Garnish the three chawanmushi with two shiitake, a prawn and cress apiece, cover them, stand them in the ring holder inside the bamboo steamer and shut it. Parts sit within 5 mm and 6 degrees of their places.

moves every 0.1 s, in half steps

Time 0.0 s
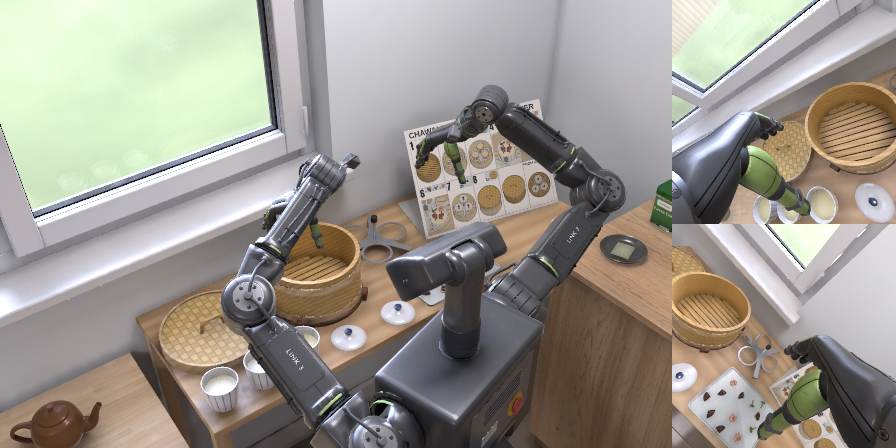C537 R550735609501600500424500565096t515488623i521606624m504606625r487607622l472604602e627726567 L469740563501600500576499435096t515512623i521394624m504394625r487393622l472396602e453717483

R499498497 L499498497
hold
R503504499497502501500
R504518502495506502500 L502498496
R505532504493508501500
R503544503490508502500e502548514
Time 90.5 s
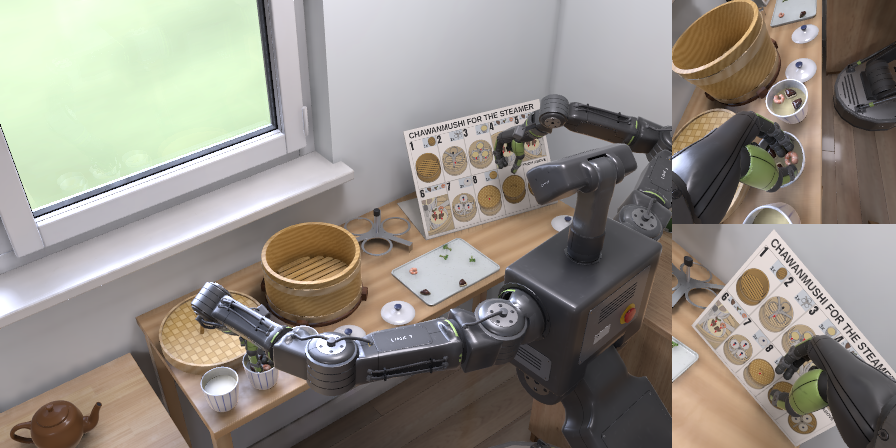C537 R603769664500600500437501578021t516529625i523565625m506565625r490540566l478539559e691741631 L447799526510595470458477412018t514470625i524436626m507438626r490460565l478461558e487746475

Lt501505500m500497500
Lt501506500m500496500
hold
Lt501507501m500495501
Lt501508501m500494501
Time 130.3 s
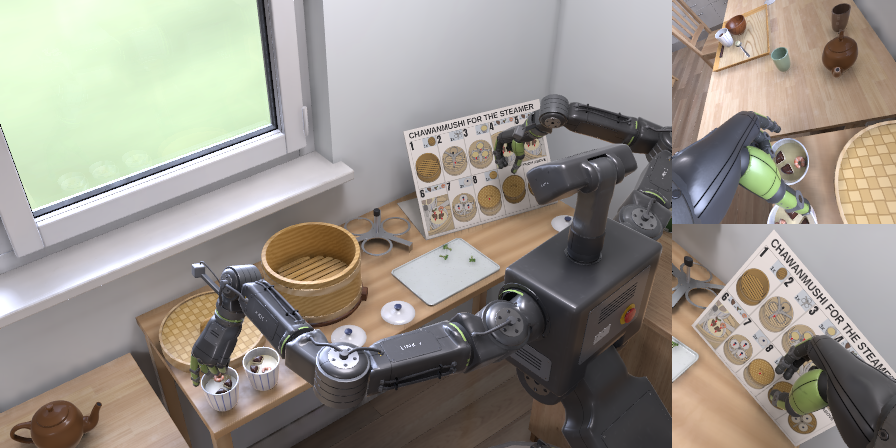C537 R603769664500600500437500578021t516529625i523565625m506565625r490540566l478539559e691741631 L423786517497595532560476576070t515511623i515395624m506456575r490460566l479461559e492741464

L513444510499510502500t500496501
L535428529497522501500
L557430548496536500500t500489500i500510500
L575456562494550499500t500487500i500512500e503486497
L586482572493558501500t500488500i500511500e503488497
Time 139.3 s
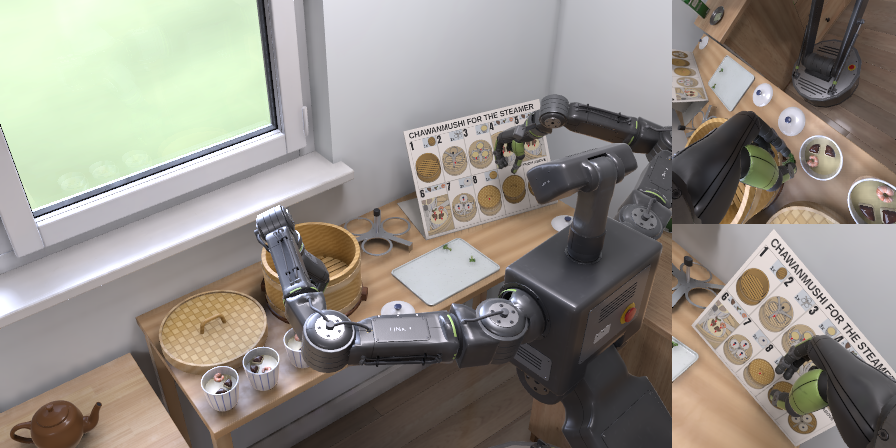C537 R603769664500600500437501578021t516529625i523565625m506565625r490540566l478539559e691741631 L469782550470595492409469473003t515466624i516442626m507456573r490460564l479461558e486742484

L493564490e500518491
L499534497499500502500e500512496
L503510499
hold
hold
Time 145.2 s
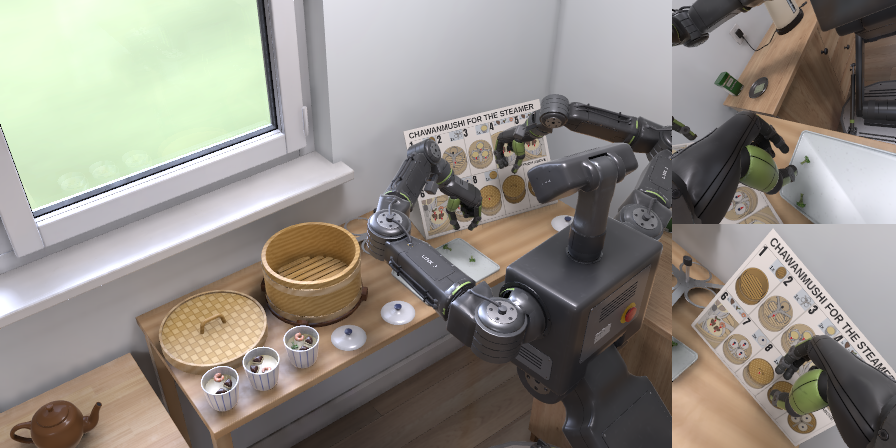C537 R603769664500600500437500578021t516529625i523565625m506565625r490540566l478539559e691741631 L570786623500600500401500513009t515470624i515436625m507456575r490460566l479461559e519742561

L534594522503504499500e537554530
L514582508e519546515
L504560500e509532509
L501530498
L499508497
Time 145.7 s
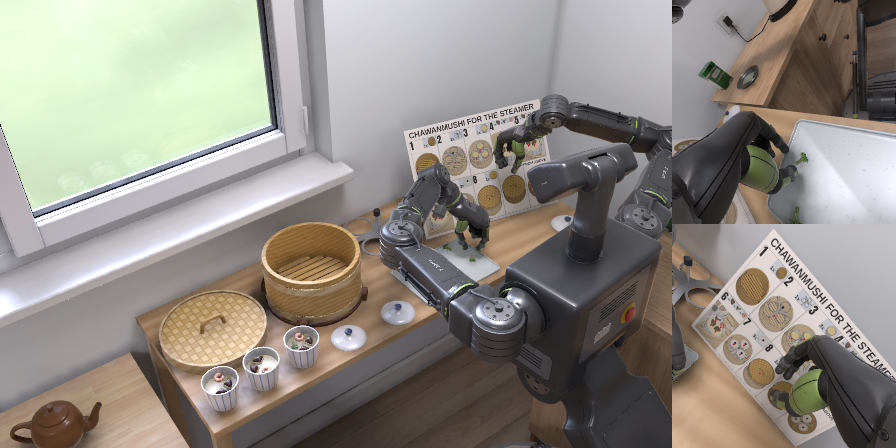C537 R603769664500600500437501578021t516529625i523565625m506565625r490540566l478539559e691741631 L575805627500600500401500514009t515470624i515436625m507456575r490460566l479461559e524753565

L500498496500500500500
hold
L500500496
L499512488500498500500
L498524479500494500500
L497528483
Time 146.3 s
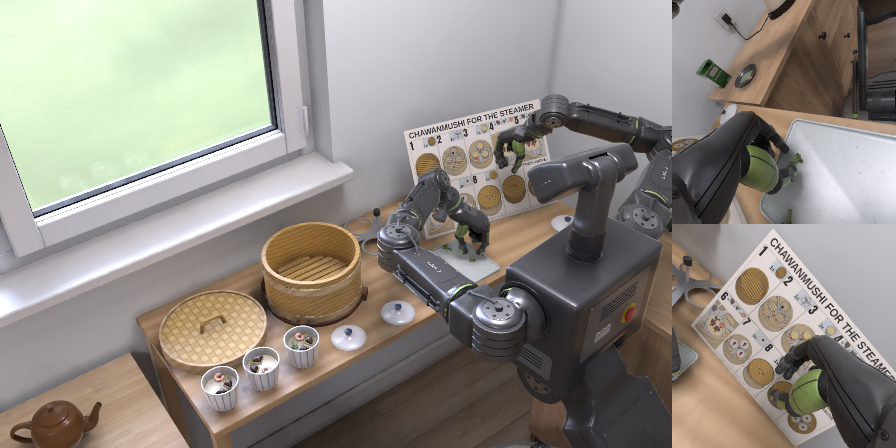C537 R603769664500600500437501578021t516529625i523565625m506565625r490540566l478539559e691741631 L575808625500600500401500512009t515470624i515436625m507456575r490460566l479461559e522754563

L497526492500498500500t500496500i500504500
L500516496
Lt500496500i500504500
Lt500496500i500504500
Li501505500
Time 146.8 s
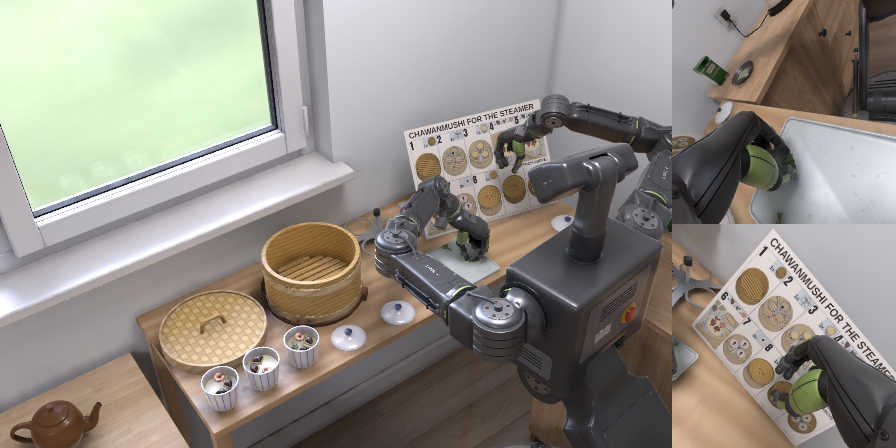C537 R603769664500600500437500578021t516529625i523565625m506565625r490540566l478539559e691741631 L575812624500600500401500512003t515466624i515439626m507456575r490460566l479461559e521756563

Lt500501500i500501500
Lt500501500i500501499m500500499r500500499
Lm500500498l500500499
Lt500498500i500504500
L496500498i500503500
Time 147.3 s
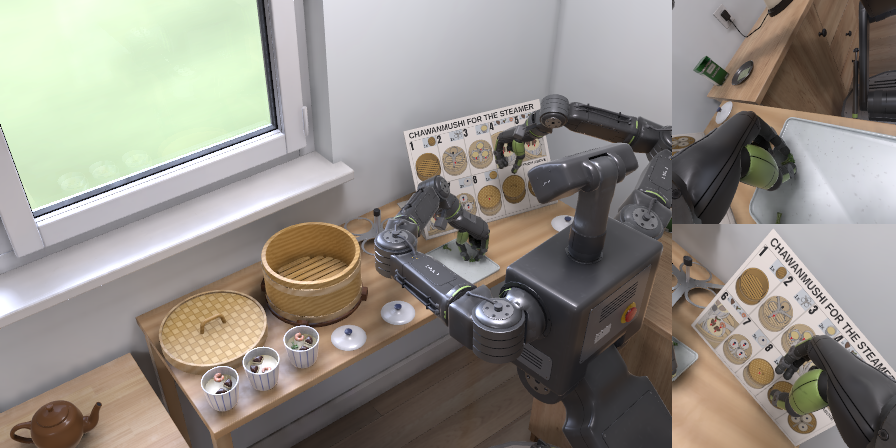C537 R603769664500600500437501578021t516529625i523565625m506565625r490540566l478539559e691741631 L575812624501600500401501512003t515466624i516440626m507456573r490460565l478461558e521757563

L496498498r500500499
L499498497
L499496497
hold
L499494497
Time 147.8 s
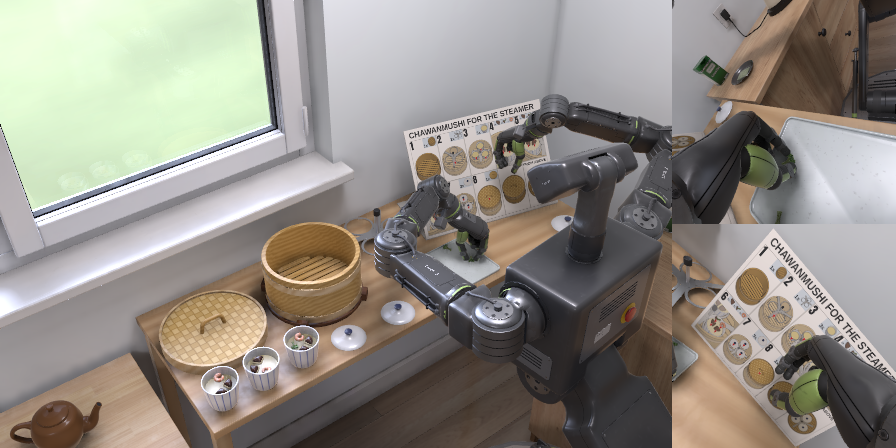C537 R603769664500600500437501578021t516529625i523565625m506565625r490540566l478539559e691741631 L575811624500600500401500512003t515466625i516441626m507456573r490460564l478461558e521756562

L499492497
L501486498
L501470498
L500448496e499468502
L498418495e498450499
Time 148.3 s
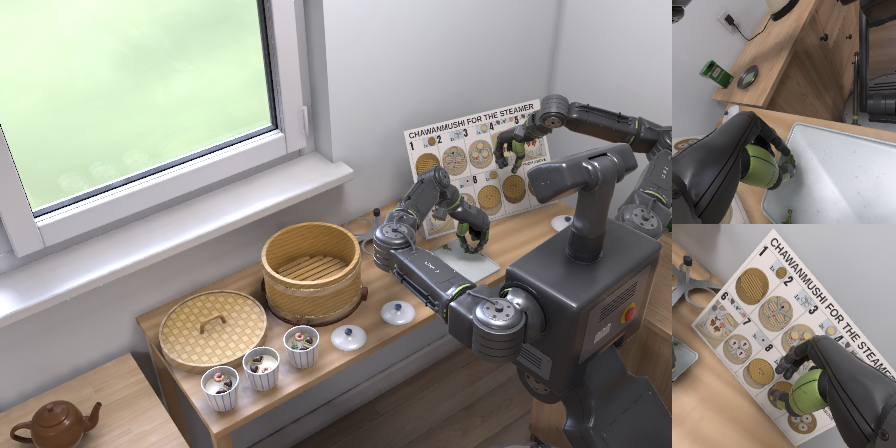C537 R603769664500600500437501578021t516529625i523565625m506565625r490540566l478539559e691741631 L574803624500600500401500512003t515466625i516441626m507456573r490460564l478461558e521752562

L493396492e497446497
L478390481499498502500e488440488
L461400469499496502500
L437422454500496504500
L419450442500496504500e440468442
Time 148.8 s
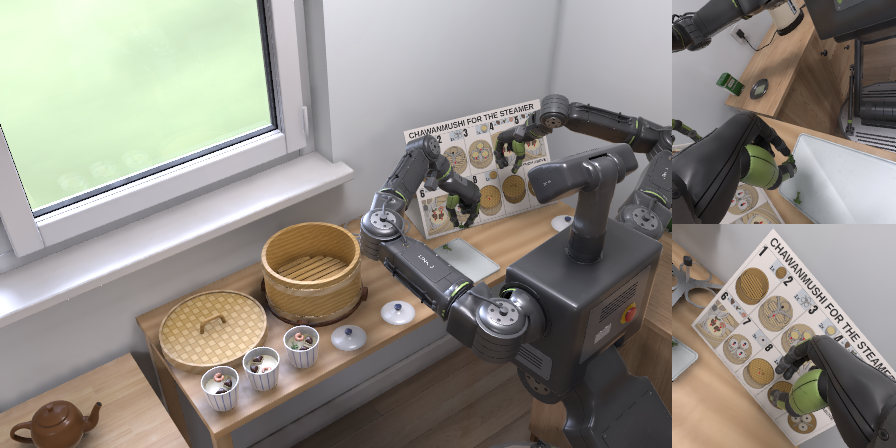C537 R603769664500600500437500578021t516529625i523565625m506565625r490540566l478539559e691741631 L564777616497600500400497509003t515466625i516441626m507456573r490460564l478461558e513738556

L409474435500494504500
L412488436499494506500
L446496458
L482498485499498502500
hold
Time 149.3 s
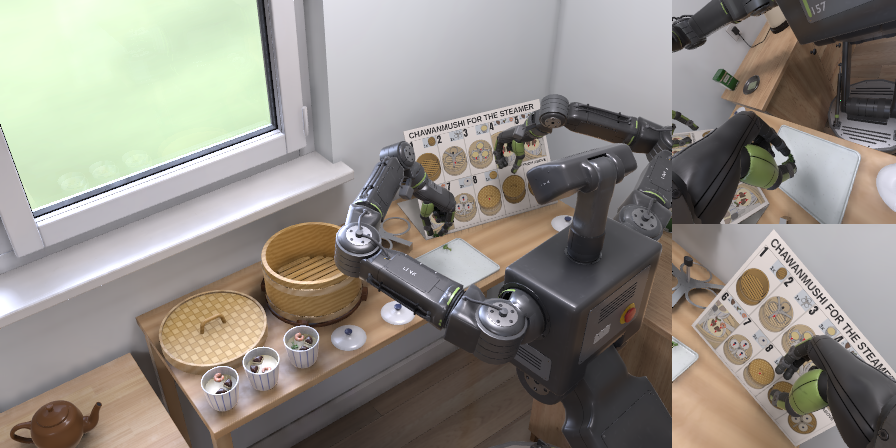C537 R603769664500600500437500578021t516529625i523565625m506565625r490540566l478539559e691741631 L549775606494600500400494505003t515466625i516441626m507456573r490460564l478461558e501736542

hold
hold
hold
L498500495
L498500495
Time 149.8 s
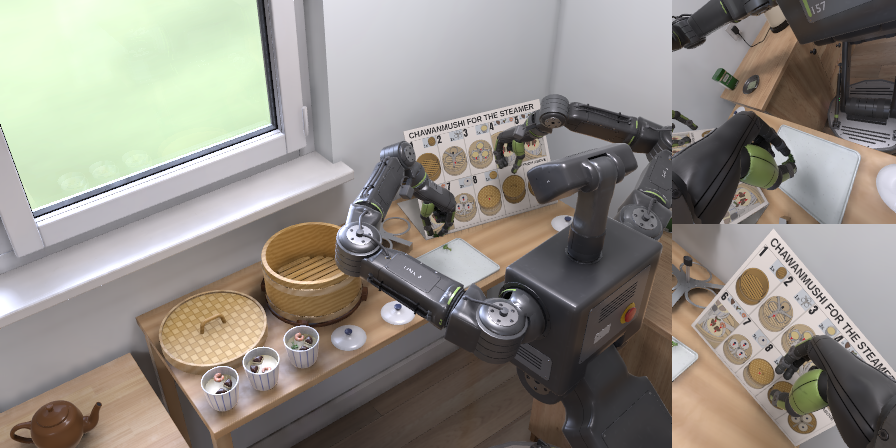C537 R603769664500600500437501578021t516529625i523565625m506565625r490540566l478539559e691741631 L549776606494600500400494505003t515466625i516441626m507456573r490460564l478461558e501736542

hold
L499498497
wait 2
L459498469501498503500
L418496439500494504500e455498429
L400496429500494504500e455494416
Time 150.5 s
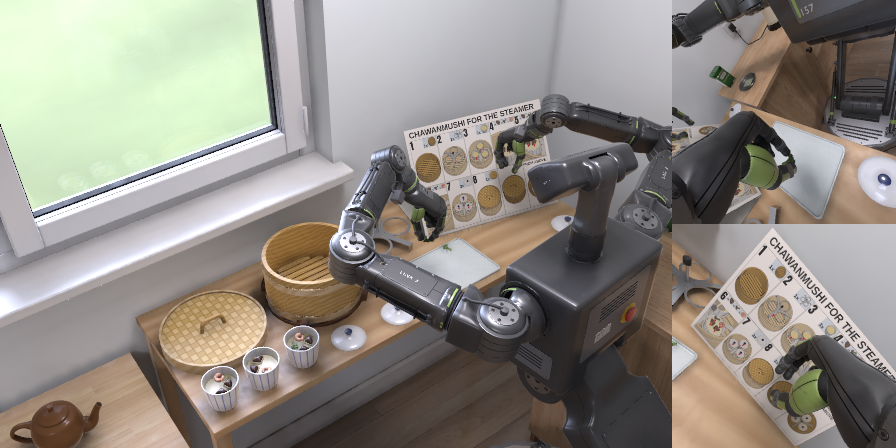C537 R603769664500600499437501578021t516529625i523565625m506565625r490540566l478539559e691741631 L540775600492600500400492503003t515466625i516441626m507456573r490460564l478461558e496736534

L402496430500494504500
L408498432499494506500
L408498432499494508500e475502425
L405496433499494506500e480500423
L403496432499492506500e485504427
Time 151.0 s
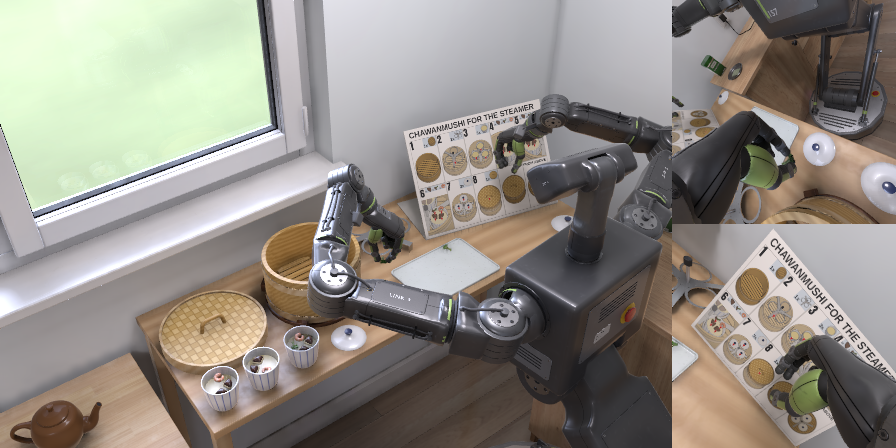C537 R603769664500600500437500578021t516529625i523565625m506565625r490540566l478539559e691741631 L513775581487599500401487497003t515466625i516441626m507456573r490460564l478461558e487737512

L404498430499492506500e488506433
L406496431499494506500e492506439
L405496433499494508500e496504446
L405498433499494508500e499504449
L405498433499494506500e500502456
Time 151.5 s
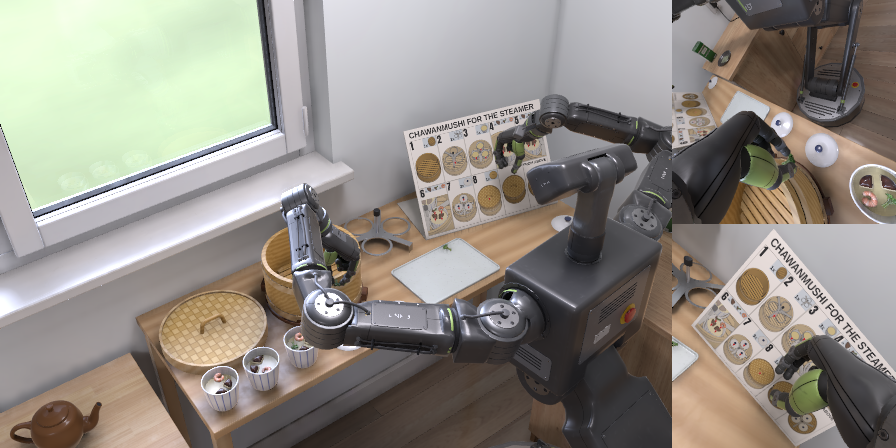C537 R603769664500600500437501578021t516529625i523565625m506565625r490540566l478539559e691741631 L486775562481598499402481491003t515466625i516441626m507456573r490460564l478461558e485738494

L407496434499494506500
L407496434499494508500
L405498433499494508500
L405498433499492508500
L407496434499492508500
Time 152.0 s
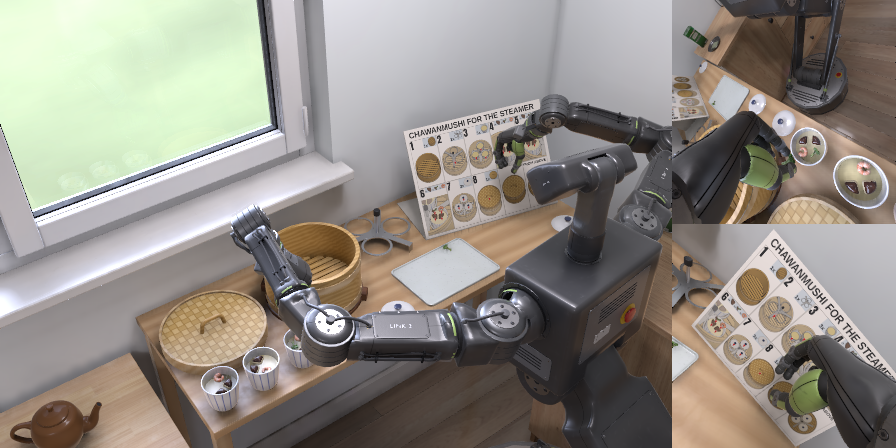C537 R603769664500600500437500578021t516529625i523565625m506565625r490540566l478539559e691741631 L459775544476597497404475485003t515466625i516441626m507456573r490460564l478461558e486740486

L407496434497494507500e503490503
L406498436497494507500e501484518
L411502440499494508500e498486528
L418508443499496508500e497488540
L428532450499496506500e500502544
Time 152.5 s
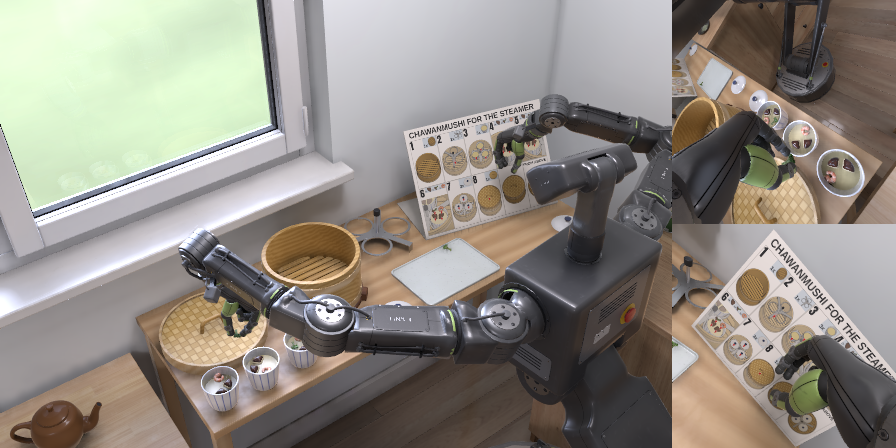C537 R603769664500600500437500578021t516529625i523565625m506565625r490540566l478539559e691741631 L434776526471596494407471479003t515466625i516441626m507456573r490460564l478461558e486737492

L439562459499496506500
L460572473498498505500
L481562489
L494538499
hold
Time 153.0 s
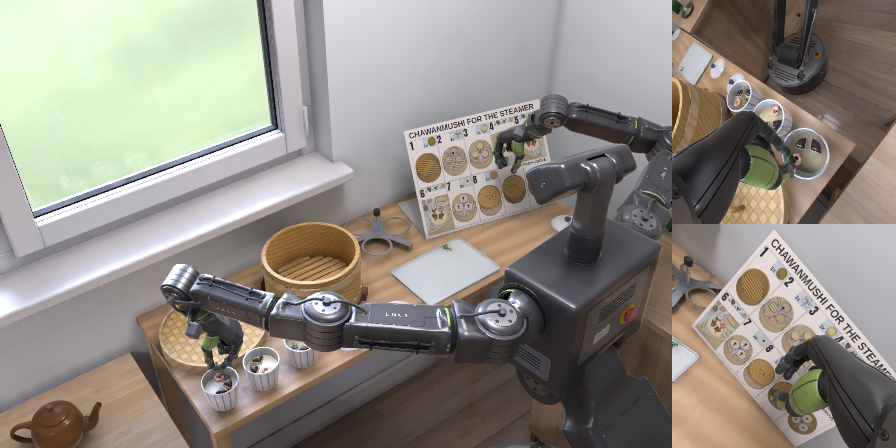C537 R603769664501600500437501578021t516529625i523565625m506565625r490540566l478539559e691741631 L424792519469595493408468478003t515466625i516441626m507456573r490460564l478461558e485743499

hold
hold
hold
hold
L505498502
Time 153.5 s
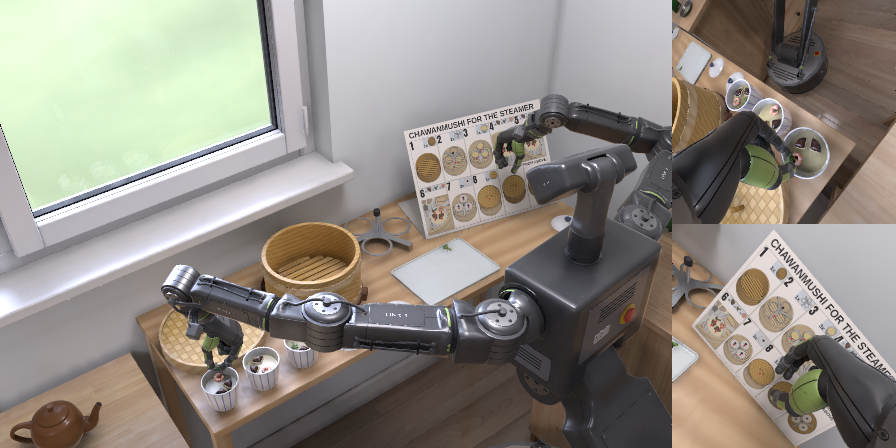C537 R603769664500600500437500578021t516529625i523565625m506565625r490540566l478539559e691741631 L424792519469595493408468478003t515466625i516441626m507456573r490460564l478461558e485743499

hold
L504496502
hold
hold
L496502480498498504500
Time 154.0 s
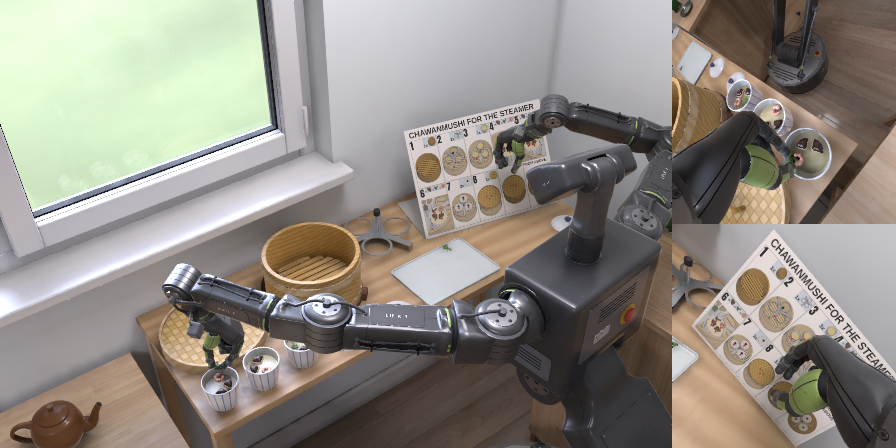C537 R603769664500600500437501578021t516529625i523565625m506565625r490540566l478539559e691741631 L425792520468595493408467478003t515466625i516441626m507456573r490460564l478461558e485743498

L490508463497496507500
L490518463499498508500
L493526477499500506500
L494526489
L497520497
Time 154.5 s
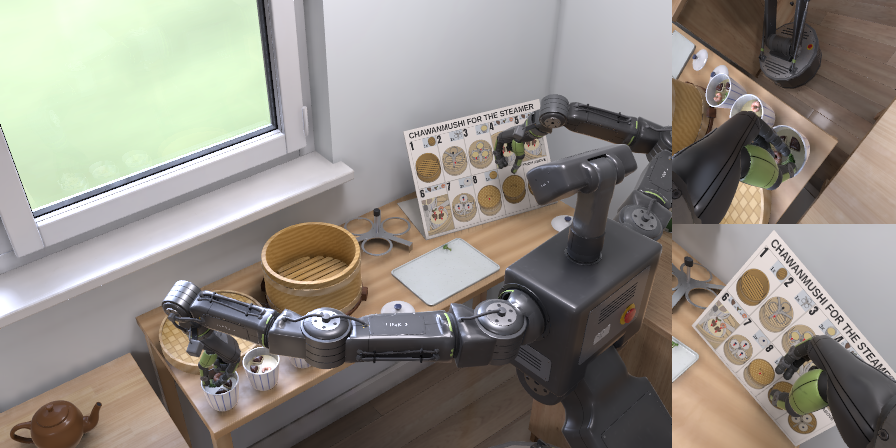C537 R603769664500600500437500578021t516529625i523565625m506565625r490540566l478539559e691741631 L422798513464593491410463477003t515466625i516441626m507456573r490460564l478461558e485746491

L500510500
Lt501499500
L502498501t500499500i500501500
L504496502t500501500i500499500
Lt500504500i500497500
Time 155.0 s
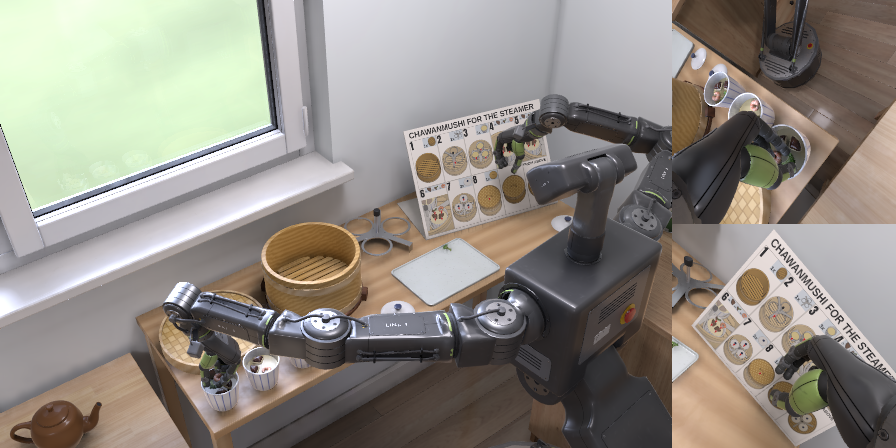C537 R603769664500600500437501578021t516529625i523565625m506565625r490540566l478539559e691741631 L422799513464593491410462477004t515467625i516440626m507456573r490460564l478461558e485746491

Lt500504500i500496500
hold
L503494499t500503500
L501474498t500503500
L500456500500496500500t500503500
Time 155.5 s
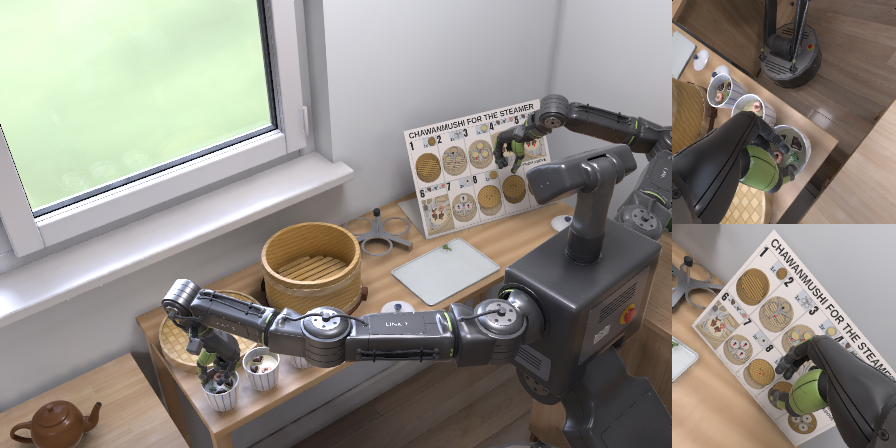C537 R603769664501600500437501578021t516529625i523565625m506565625r490540566l478539559e691741631 L422795513464593491410462477009t515470624i516437626m507456573r490460564l478461558e485746491

L498458504502484496500
L500472504503472493500t500499500m500500501r500500501l500500501
L503486503502476495500i499501499
hold
Lt500499500i500501500r500500501
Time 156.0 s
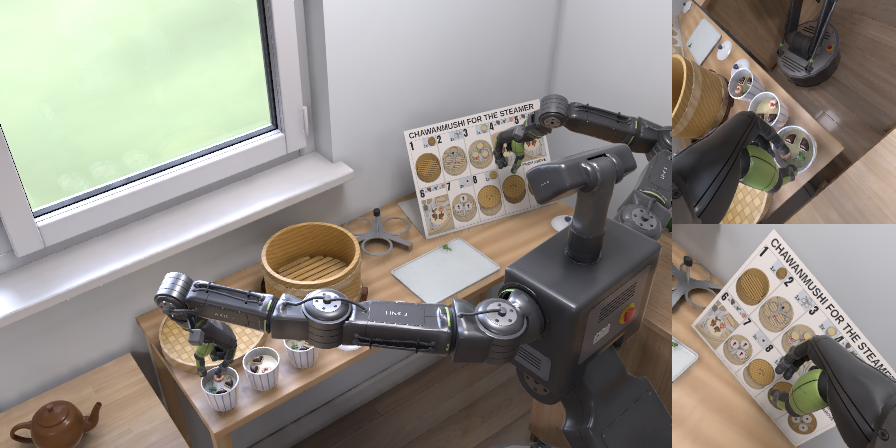C537 R603769664501600500437501578021t516529625i523565625m506565625r490540566l478539559e691741631 L422791514469594487414466462008t515470624i515438625m507456574r490460565l478461559e485743501

hold
Ll501500500
hold
L504496502501496498500
hold
L502498501500498500500
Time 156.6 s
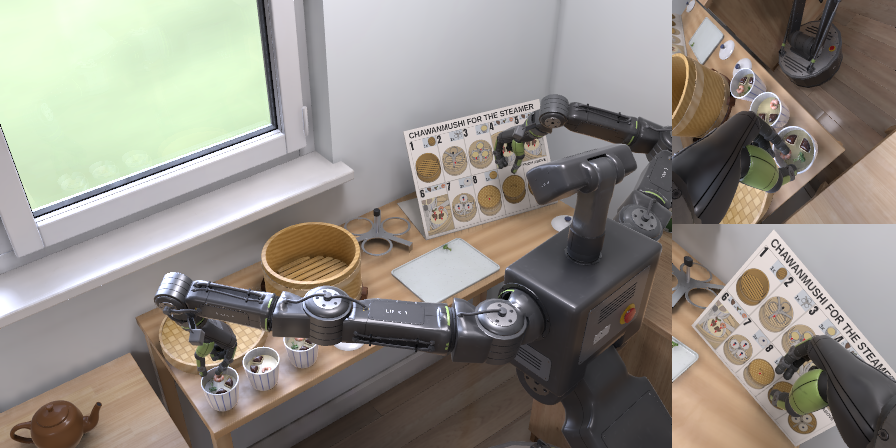C537 R603769664500600500437501578021t516529625i523565625m506565625r490540566l478539559e691741631 L422790514470594487414467461007t515469624i515438626m507456574r490460566l479461559e485743503

hold
hold
hold
hold
L510474507501492498500e501490478
L519456515501482498500e499478453
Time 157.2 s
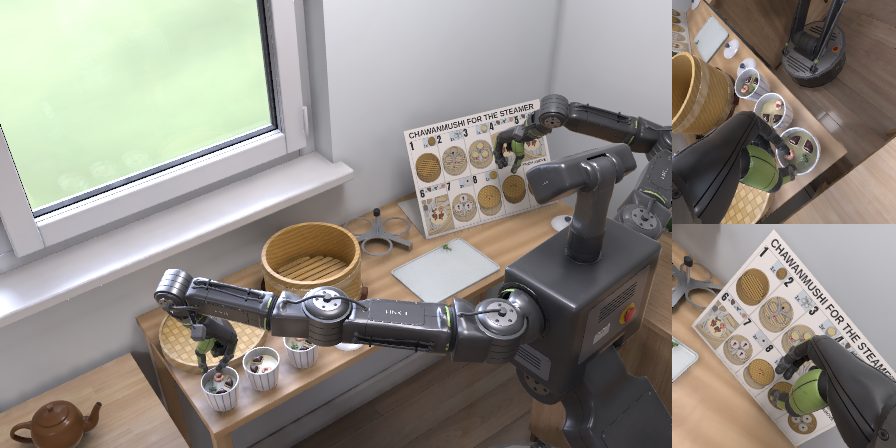C537 R603769664501600500437501578021t516529625i523565625m506565625r490540566l478539559e691741631 L423787515471595486416468457007t515469624i515438626m507456574r490460566l479461559e485742501

L531460523502470496500e502484433
L543476530505460494500
L550478540508454493500
L558478550508442493500
L568476559510432492500
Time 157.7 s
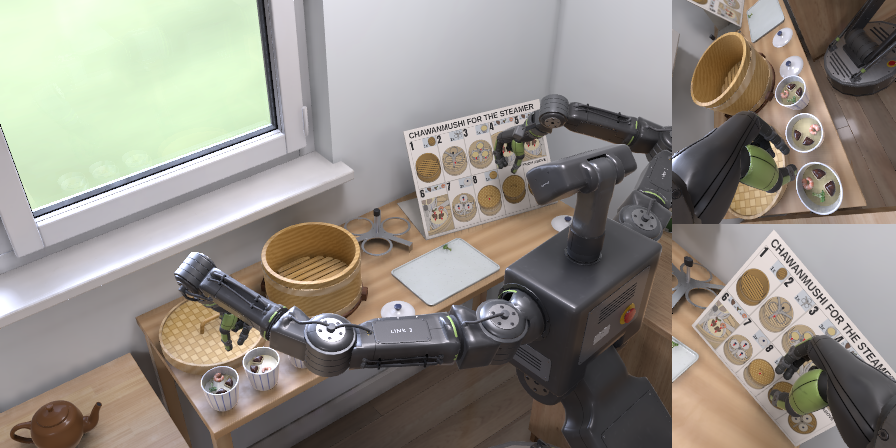C537 R603769664501600500437501578021t516529625i523565625m506565625r490540566l478539559e691741631 L436781527485597480442474423007t515469624i515438626m507456574r490460566l479461559e486741482

L574476560512428492500
L575474558514428493500
L574474560515428496500
L574476560516428498500
L574476560516430498500
